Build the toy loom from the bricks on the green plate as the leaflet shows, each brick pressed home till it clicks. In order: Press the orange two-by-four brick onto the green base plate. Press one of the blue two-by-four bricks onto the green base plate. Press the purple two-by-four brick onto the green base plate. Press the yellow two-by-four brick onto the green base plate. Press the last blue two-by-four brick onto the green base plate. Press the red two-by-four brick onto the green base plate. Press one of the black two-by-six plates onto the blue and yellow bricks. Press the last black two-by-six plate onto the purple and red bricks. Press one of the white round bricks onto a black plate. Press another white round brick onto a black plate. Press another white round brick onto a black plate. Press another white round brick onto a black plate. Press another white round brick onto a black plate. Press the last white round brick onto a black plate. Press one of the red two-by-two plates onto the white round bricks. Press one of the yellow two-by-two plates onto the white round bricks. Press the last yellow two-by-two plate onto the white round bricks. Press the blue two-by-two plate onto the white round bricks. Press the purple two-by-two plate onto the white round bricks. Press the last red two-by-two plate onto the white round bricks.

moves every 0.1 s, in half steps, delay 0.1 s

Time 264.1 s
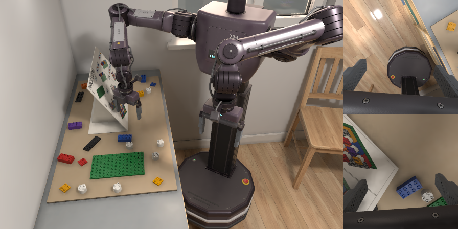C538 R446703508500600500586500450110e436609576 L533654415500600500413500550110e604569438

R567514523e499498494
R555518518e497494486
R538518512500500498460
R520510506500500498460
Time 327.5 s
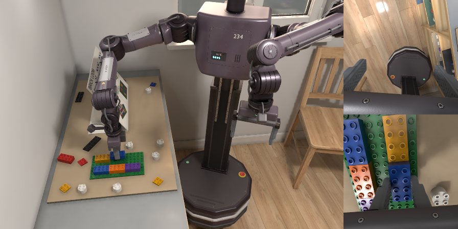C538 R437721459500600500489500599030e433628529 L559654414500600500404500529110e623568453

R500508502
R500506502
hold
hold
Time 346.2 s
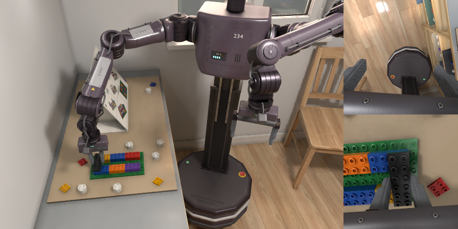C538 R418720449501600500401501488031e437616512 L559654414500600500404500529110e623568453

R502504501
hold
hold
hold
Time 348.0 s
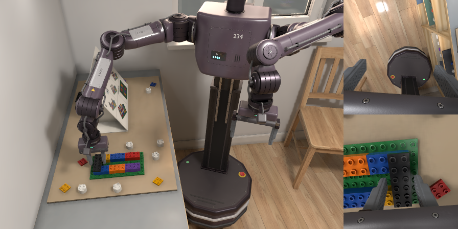C538 R418721448500600500401500488046e437617513 L559654414500600500404500529110e623568453

R503496503
hold
hold
hold
hold
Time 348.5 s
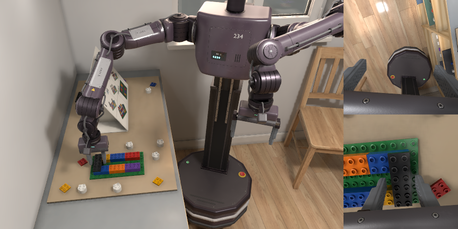C538 R418721449500600500401500488046e437616513 L559654414500600500404500529110e623568453

hold
hold
R503496503
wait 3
R502484501
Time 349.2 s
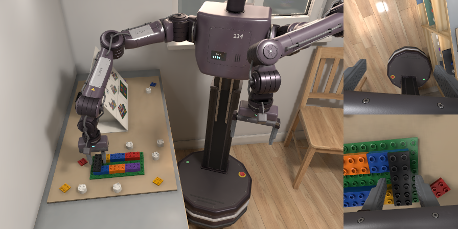C538 R418721449500600500401500488046e437616513 L559654414500600500404500529110e623568453

R499470506
R481470531500508500500
R458478559500516500500
R444490577500520500500
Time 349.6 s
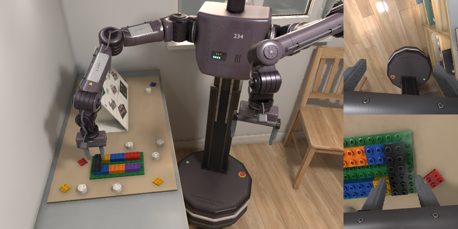C538 R415716453500600500400500492046e435614517 L560654414500600500404500529110e623568453

R438500586500520500500
R439506590500518500500
R443508589500514500500
R445510591500510502500
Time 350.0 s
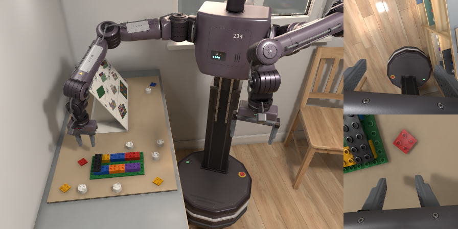C538 R401716472500600500400500507046e430614531 L559654415500600500404500529110e623568453

R448512592500506502500
R450512594500504500500
R452510595
R455510597
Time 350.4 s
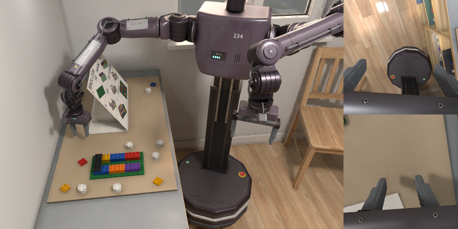C538 R389719492500600500401500511046e429614544 L560654414500600500404500529110e623568453

R457512598502502501500
R462512599
R465512598500504500500
R468510602498506500500
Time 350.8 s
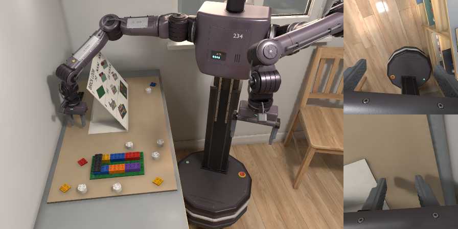C538 R380722514500600501401500512046e429615555 L559654414500600500404500529110e623568453

R473506603
R473502603498502500500
R473496603
R475490604500498500500
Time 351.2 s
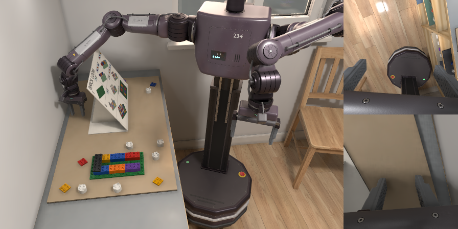C538 R374724537500600499401500515046e431615565 L559654414500600500404500529110e623568453

R477484604500494500500
R476478602500488502500
R478474602500484502500e507500521
R479474597500484500500e504504509
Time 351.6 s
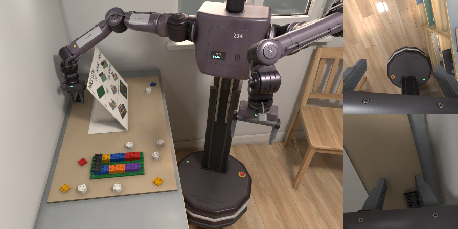C538 R368720559500600499400500508046e433613572 L559654414500600500404500529110e623568453

R479478587500484500500e499502496
R485488569502486500500e495498487
R492498547502488500500
R498500525
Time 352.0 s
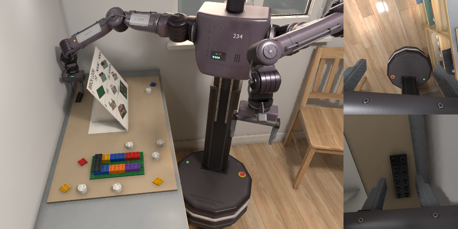C538 R364717577500600500400500497046e434613573 L559654414500600500404500529110e623569453

hold
R504498501
hold
R504502501
R506520501
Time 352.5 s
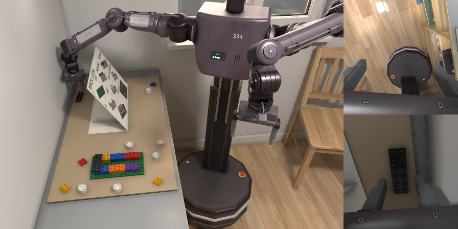C538 R364718579500600500400500496046e434613573 L560654414500600500404500529110e623569453

R508536500
R508530500
R504516499500500502500
R502512501
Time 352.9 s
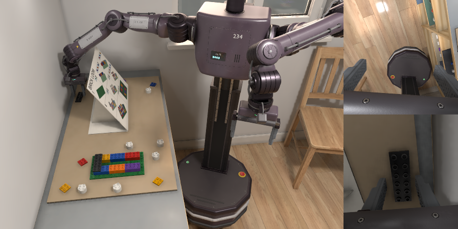C538 R365724578500600500400500496046e433614571 L559654414500600500404500529110e623569453

R502514501500500502460
R504510501500500500460
R504504499500500500460
hold
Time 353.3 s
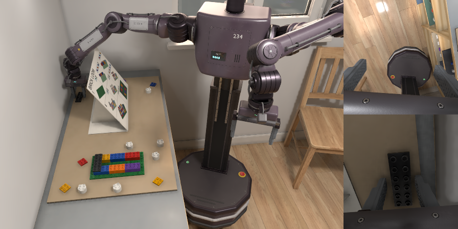C538 R365727579500600501400500496038e433615570 L559654414500600500404500529110e623569453

R502498501498500500469
hold
hold
hold
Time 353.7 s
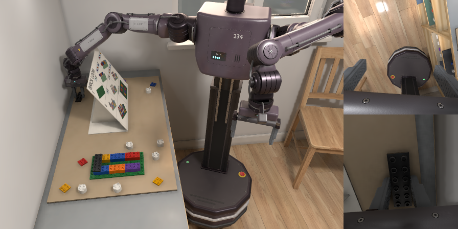C538 R365727578500600500400500496031e433615569 L560654414500600500404500529110e623569453

hold
hold
R502490501500500500500
R505482495
R510478463
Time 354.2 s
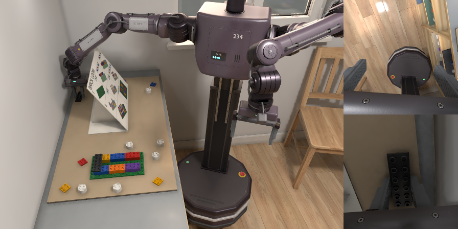C538 R365726578500600500400500496031e433615570 L559654414500600500404500529110e623569453

R518480426
R523486404
R525494396500498500500
R525498394
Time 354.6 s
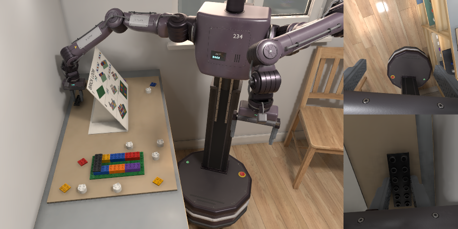C538 R368723562500600500400500496031e433614571 L560654414500600500404500529110e623569453

R526496393
R527492395
R529486395
R532480398
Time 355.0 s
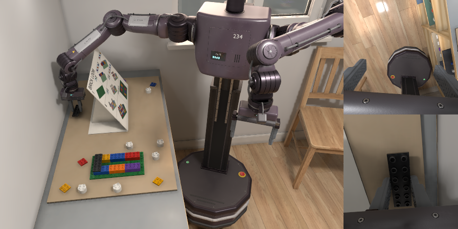C538 R372722538500600500400500495031e432614567 L559654414500600500404500529110e623569453

R534476400502500500500
R537472401
R539468403
R544466406
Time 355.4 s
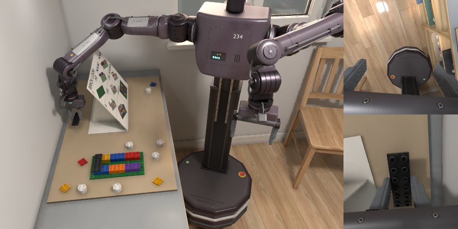C538 R379717515500600501400500495031e430616560 L559654414500600500404500529110e623569453

R551466408
R558468415
R567472419502500500500e498494457
R577476425502498500500
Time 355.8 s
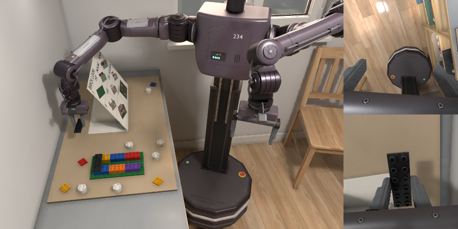C538 R390710495500600501400500495031e429616553 L559654414500600500404500529110e623569453

R582482430
R591490440
R596494445500498500500
R597500449
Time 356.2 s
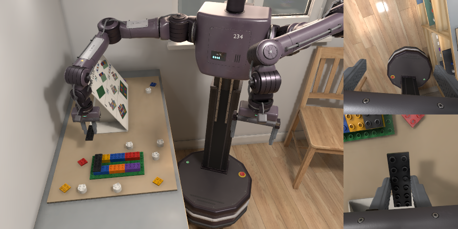C538 R408707479500600502400500494031e429615546 L560654414500600500404500529110e623569453

R599504448498498499500
R600508452498496499500
R600510454e508506445
R600512454500498500500e511504442
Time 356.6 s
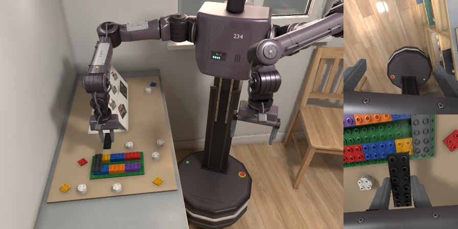C538 R429709468500600502400500492031e429617538 L559654414500600500404500529110e623568453

R598514455498496500500
R595520457
R586524464498498499500
R565522472498498499500
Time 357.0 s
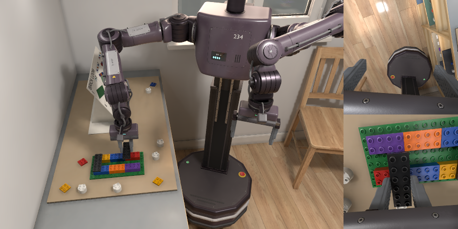C538 R450713457500600501401500489031e432619526 L560654414500600500404500529110e623569453

R545520481
R522510491
hold
hold
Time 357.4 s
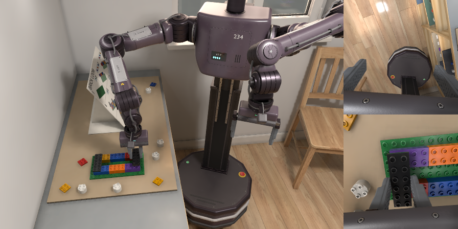C538 R458717453500600500401500489031e435622519 L560654414500600500404500529110e623569453

hold
hold
R500504502
R500510500
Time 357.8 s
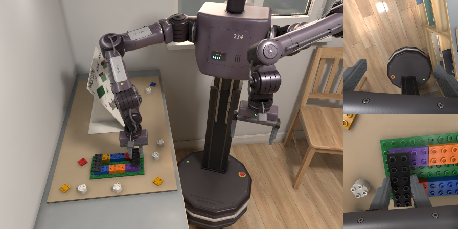C538 R457717454500600500401500489031e435622519 L560654414500600500404500529110e623569453

R500510500500498500500
R502508501
R502506501
R502506501
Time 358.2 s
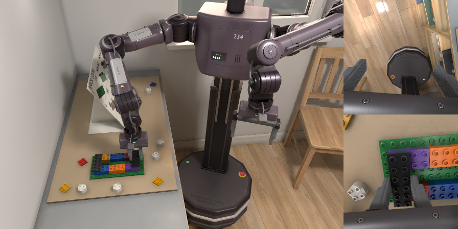C538 R457720454501600500401501488031e435623518 L559654414500600500404500529110e623569453

hold
hold
R502508501
R502514501
R502520501
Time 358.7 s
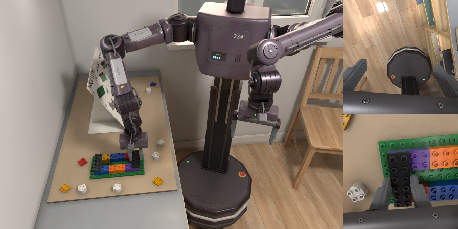C538 R457720453500600500401500488031e435623518 L560654414500600500404500529110e623569453

R500524502
R500520502500500500500
hold
hold
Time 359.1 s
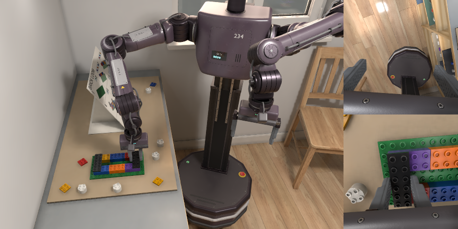C538 R457721453500600500401500488031e435623518 L560654415500600500404500529110e623569453

R500510502
R500500502500500500515
R500498502
hold
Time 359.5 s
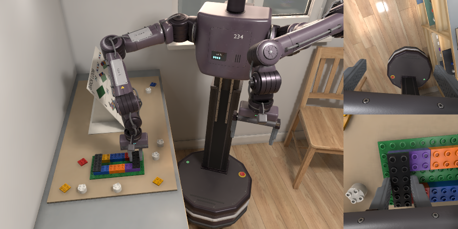C538 R457721453500600500401500488031e435623518 L560654414500600500404500529110e623569453

R503498503
hold
hold
hold
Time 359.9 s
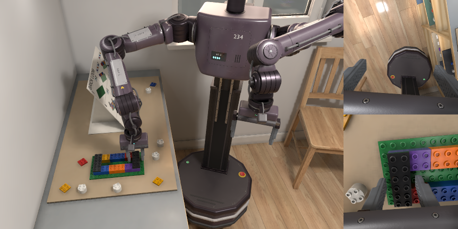C538 R457721453500600500401500488046e435623518 L560654414500600500404500529110e623569453

hold
R502484501
R502470501500502500500
R507472504500512500500
R514482507500524500500
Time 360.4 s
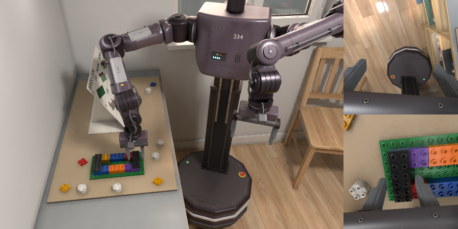C538 R457717453500600500401500490046e435622519 L559654414500600500404500529110e623569453

R518488508500532502500
R521490510500534502500
R523492511500534500500e503498493
R523494511500534500500
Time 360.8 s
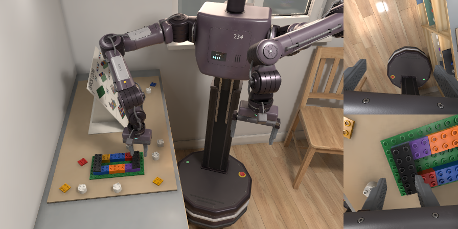C538 R461715455500600500401500514046e435622519 L560654414500600500404500529110e623569453

R523494511500536500500
R523496511500536500500
R523498511500534500500e503498493
R525498511500534500500e504492489
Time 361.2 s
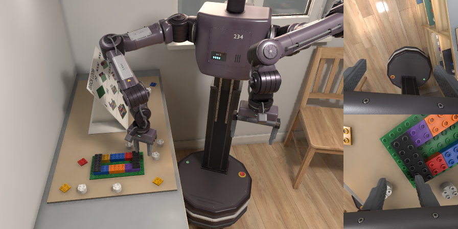C538 R466714457500600500408500540046e435622519 L560654414500600500404500529110e623569453

R523498509500536500500e504494489
R523500511500534500500
R523500511500534500500
R525500511500534500500
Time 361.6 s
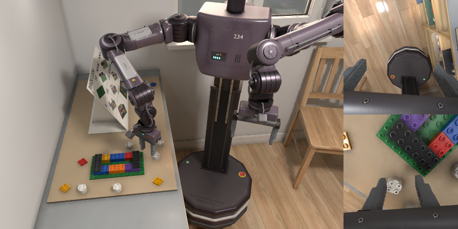C538 R471714459500600500422500562046e435621518 L560654414500600500404500529110e623569453

R523502511500536500500e506500488
R523504511500534500500e505492486
R521504510500532500500e504494489
R518506508500530500500
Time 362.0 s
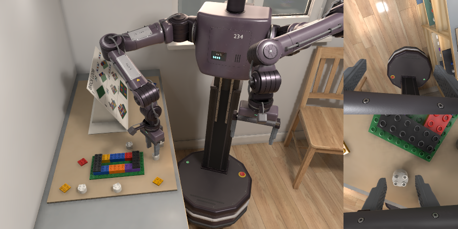C538 R476715461500600500441500581046e435621517 L560654414500600500404500529110e623568453

R514506507500524500500
R510506506500516500500
hold
hold
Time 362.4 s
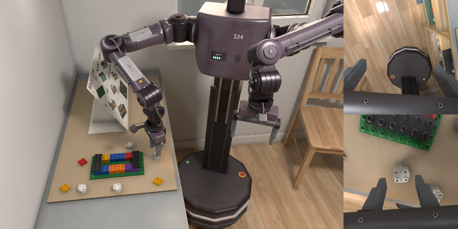C538 R478717462500600500455500589046e436622516 L560654414500600500404500529110e623569453

hold
R501520504500502500500
R501540504500504500500
R501540504
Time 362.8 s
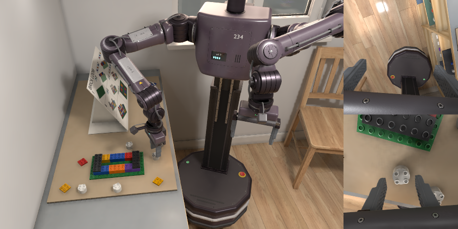C538 R478720462500600501456499590046e436623516 L560654414500600500404500529110e623569453

R500528502498500500460
R500516502498500500460
R502506501500500500460
R502500501500500500500
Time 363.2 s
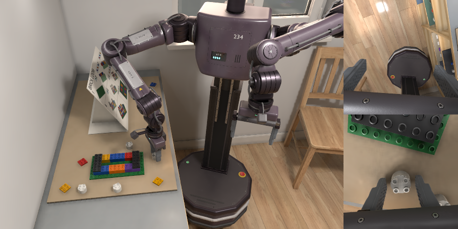C538 R478725462500600500456500590046e437626516 L560654414500600500404500529110e623569453

R502500501500500500460
hold
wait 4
R500480502
R500460502
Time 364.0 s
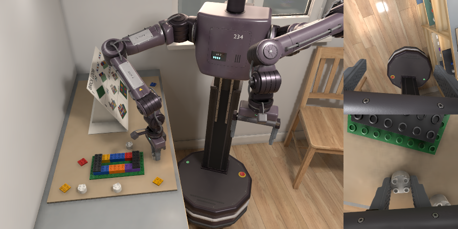C538 R478726462500600500456500590030e437626515 L560654414500600500404500529110e623569453

R500450502
R497452503500502500500
R473462500500510500500
R444472497500520500500
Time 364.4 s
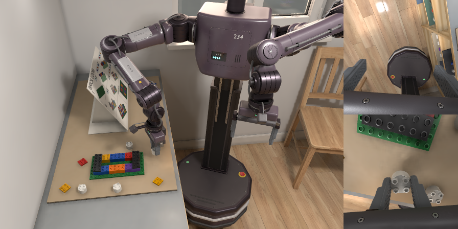C538 R478716462500600500456500590030e435623517 L560654414500600500404500529110e623569453

R421484494500526500500
R412494494500528502500
R417502497500526502500e492492520
R427504496500524500500e495492514
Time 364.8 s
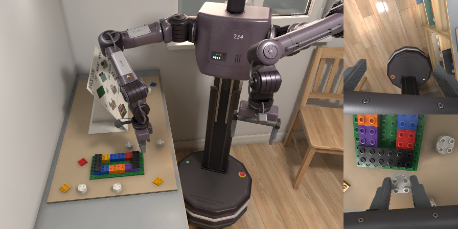C538 R462713461500600500473500596030e433620524 L560654414500600500404500529110e623569453

R446508496500518500500
R467510498500512502500
R486506501
R499500502498502500500
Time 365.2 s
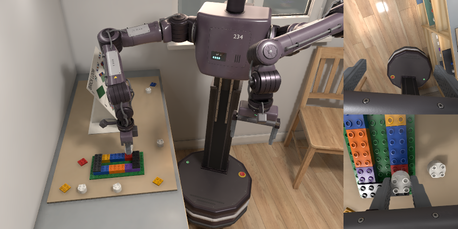C538 R449715461500600501487499599030e432620527 L559654414500600500404500529110e623569453

R502498501
hold
R502500501
R502506500
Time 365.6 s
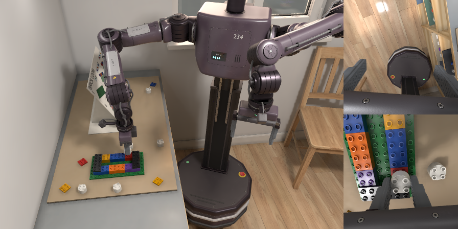C538 R448715461500600500488500599030e432620528 L560654414500600500404500529110e623569453

R502512500
R504512499
R504508501
R505506503
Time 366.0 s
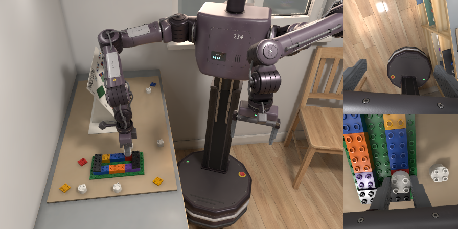C538 R448717460500600500488500599030e432621527 L559654414500600500404500529110e623569453

R503506503
R502504501
hold
hold
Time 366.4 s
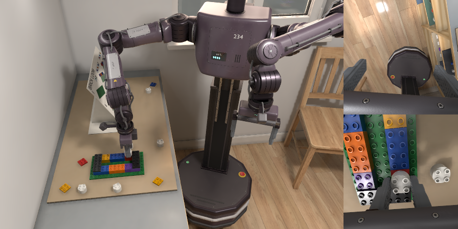C538 R449718460500600500488500599030e432621527 L560654414500600500404500529110e623569453

R502508501
R502516501
R502520501
R502520501
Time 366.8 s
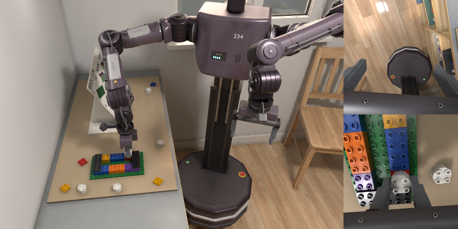C538 R449719460500600500488500599030e432621526 L560654415500600500404500529110e623569453

R502522501
hold
hold
R503510503
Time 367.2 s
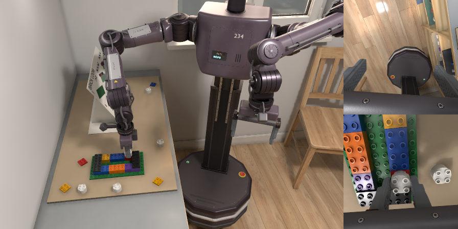C538 R449719460499600500488500599030e432622526 L560654415500600500404500529110e622569453

R503500503500500500516
R503498503
hold
hold
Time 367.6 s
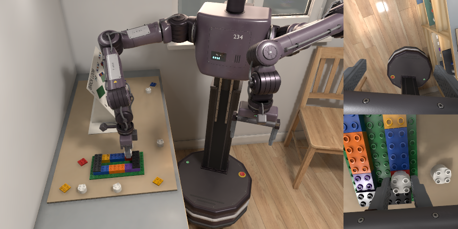C538 R449719460500600500488500599040e432621526 L559654414500600500404500529110e623569453

hold
hold
hold
hold
R502478500
